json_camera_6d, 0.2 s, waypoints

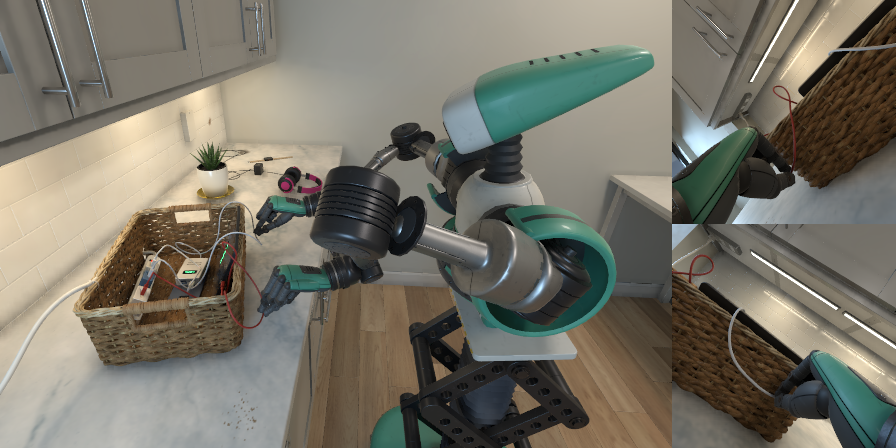R -205 17 1000, -71 68 19, -67 -57 -47, 0, tips 14 43 125, 18 52 126, 7 45 63, -10 43 56, -22 42 51. L -141 167 744, -65 76 6, 70 56 45, 0, tips 16 -40 125, 17 -51 125, 6 -45 63, -10 -43 56, -22 -42 51. Base. Camera 1494, 1 -88 -47
{"right": {"position": [-0.205, 0.017, 1.000], "rotation": [0.213, 0.459, -0.862, -0.673, -0.571, -0.470], "gripper": 0.000, "thumb": [0.014, 0.043, 0.125], "index": [0.018, 0.052, 0.126], "middle": [0.007, 0.045, 0.063], "ring": [-0.010, 0.043, 0.056], "little": [-0.022, 0.042, 0.051]}, "left": {"position": [-0.141, 0.167, 0.744], "rotation": [-0.308, -0.336, 0.890, 0.699, 0.555, 0.451], "gripper": 0.000, "thumb": [0.016, -0.040, 0.125], "index": [0.017, -0.051, 0.125], "middle": [0.006, -0.045, 0.063], "ring": [-0.010, -0.043, 0.056], "little": [-0.022, -0.042, 0.051]}, "base": [0.000, 0.000, 0.000]}

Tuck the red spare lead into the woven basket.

{"right": {"position": [-0.205, 0.016, 1.000], "rotation": [0.213, 0.456, -0.864, -0.676, -0.569, -0.467], "gripper": 0.000, "thumb": [0.016, 0.057, 0.120], "index": [0.019, 0.037, 0.120], "middle": [0.007, 0.045, 0.063], "ring": [-0.010, 0.043, 0.056], "little": [-0.021, 0.042, 0.051]}, "left": {"position": [-0.140, 0.168, 0.743], "rotation": [-0.308, -0.336, 0.890, 0.699, 0.555, 0.451], "gripper": 0.000, "thumb": [0.016, -0.055, 0.120], "index": [0.019, -0.038, 0.121], "middle": [0.006, -0.045, 0.063], "ring": [-0.010, -0.044, 0.055], "little": [-0.021, -0.041, 0.051]}, "base": [0.000, 0.000, 0.000]}
